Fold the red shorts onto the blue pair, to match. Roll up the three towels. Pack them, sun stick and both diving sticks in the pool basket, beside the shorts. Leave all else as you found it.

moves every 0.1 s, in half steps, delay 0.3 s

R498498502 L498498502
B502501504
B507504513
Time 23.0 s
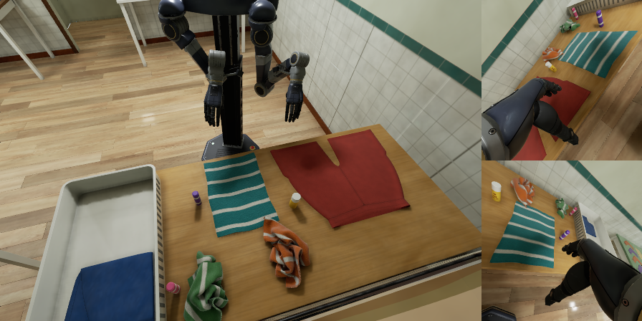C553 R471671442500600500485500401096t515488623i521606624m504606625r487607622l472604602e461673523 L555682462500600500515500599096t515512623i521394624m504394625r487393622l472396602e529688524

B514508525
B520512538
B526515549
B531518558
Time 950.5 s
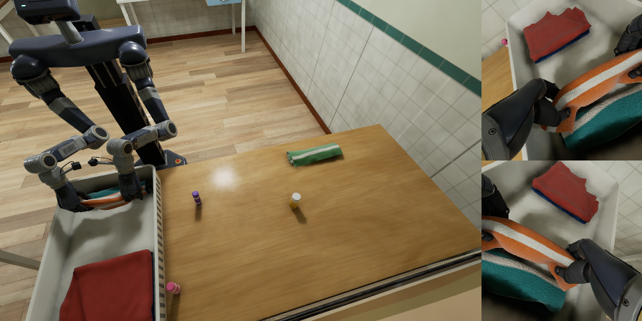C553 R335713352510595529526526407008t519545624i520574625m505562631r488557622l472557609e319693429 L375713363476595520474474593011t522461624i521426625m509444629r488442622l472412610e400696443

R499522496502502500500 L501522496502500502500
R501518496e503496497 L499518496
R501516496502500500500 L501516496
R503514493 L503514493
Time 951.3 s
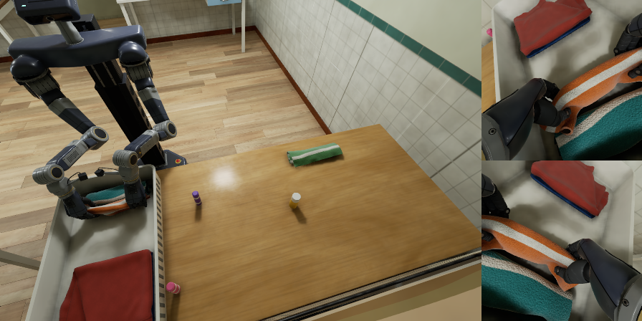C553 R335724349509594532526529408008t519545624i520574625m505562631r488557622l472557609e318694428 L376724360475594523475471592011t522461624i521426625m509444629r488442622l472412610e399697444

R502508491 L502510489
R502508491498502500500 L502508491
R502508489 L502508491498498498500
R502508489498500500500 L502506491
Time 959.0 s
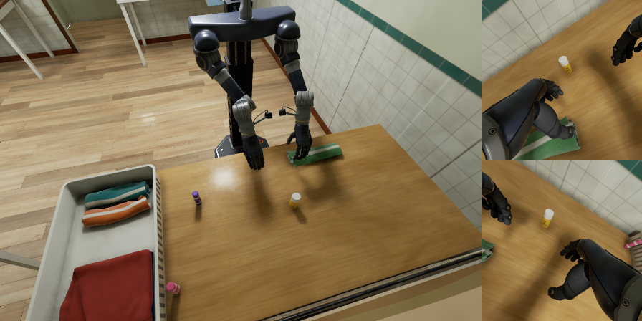C553 R522699404513598516527512404075t515502624i521591625m504592626r487592622l473590609e511688485 L563698415480598507473488596074t515498624i521409625m504409625r488408622l472407608e592691497

B499546500
B499543500
B499539500
B499534500
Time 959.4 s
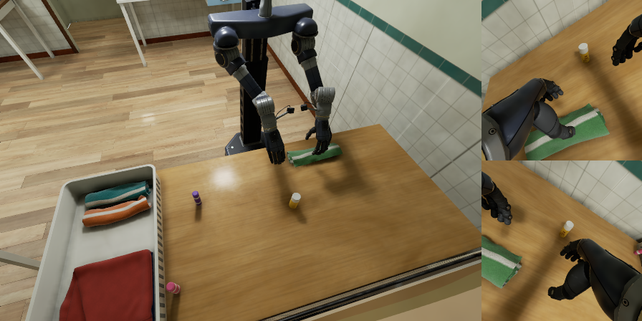C553 R544699411513598516527512404075t515502624i521591625m504592626r487592622l473590609e532688491 L585698422480598507473488596074t515498624i521409625m504409625r488408622l472407608e613691504

B499530500
B499526500
B499522500
B499517500
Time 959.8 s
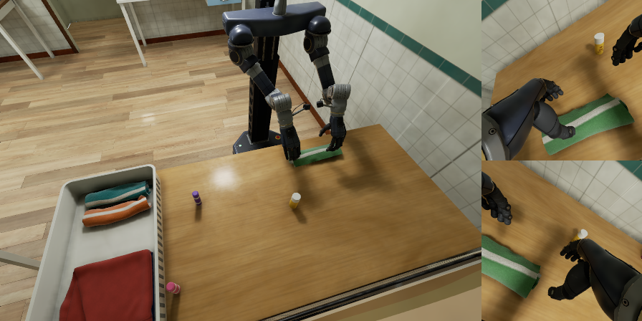C553 R561699416513598516527512404075t515502624i521591625m504592626r487592622l473590609e547688496 L602699427480598507473488596074t515498624i521409625m504409625r488408622l472407608e628691509

B500513500
B500508500
B500504500
hold
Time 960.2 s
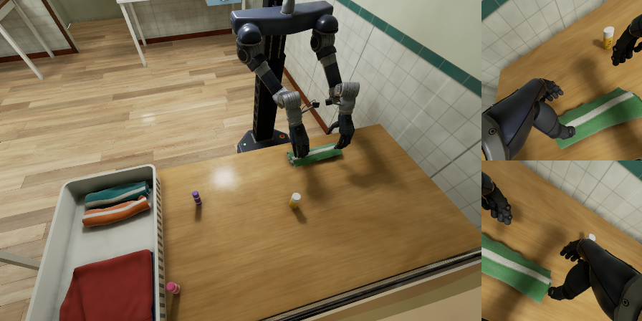C553 R569699418513598516527512404075t515502624i521591625m504592626r487592622l473590609e555688498 L610698430480598507473488596074t515498624i521409625m504409625r488408622l472407608e636691511

hold
hold
hold
R501514514496500499500t500499501i500502500m500501500r500502500l499505498 L501516514496500499500t500502500i500498500m500498500r500498500l500498500
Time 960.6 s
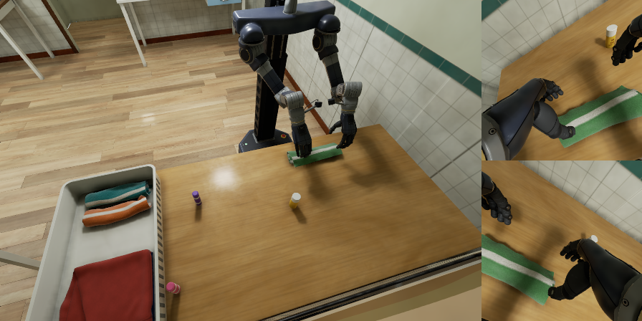C553 R570699419513598516527512404075t515502624i521591625m504592626r487592622l473590609e556688499 L611698430480598507473488596074t515498624i521409625m504409625r488408622l472407608e637691511

R503530524493500497500t500497501i500503500m500503500r500503500l499506498 L503532524493500497500t500503500i500497500m500496500r500497500l500497499
R504536530491500498500 L504534528491500498500i500497500r500497500
R504534530491500498500 L502534528491500498500
R504534528491500498500l500502499 L502536528491500498500
